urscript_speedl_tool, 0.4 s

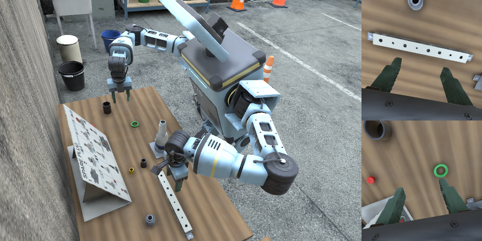R -245 788 999, 1 100 1, 95 -1 32, 58. L 38 784 519, -1 100 0, -43 0 90, 67. Base. Camera 954, 6 67 74, 100 -8 0

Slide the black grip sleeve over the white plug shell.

speedl(in_tool([0.176, -0.105, 0.104, 0.00, 0.02, -1.28]), a=5) # right
rq_move(110) # right
speedl(in_tool([0.000, 0.000, 0.000, 0.00, 0.00, 0.00]), a=5) # left
rq_move(99) # left
set_base([0.000, 0.000, 0.000])
